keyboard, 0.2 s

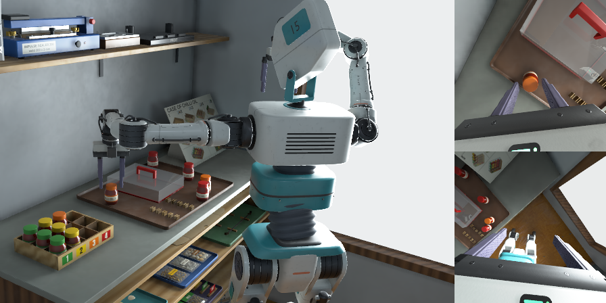R 244 401 1963, 0 100 0, 97 0 24, 128. L -379 748 1673, 0 100 0, 96 0 29, 62. Base. Camera 1679, 3 33 94, 100 -8 0

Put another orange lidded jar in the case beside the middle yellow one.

L> f5
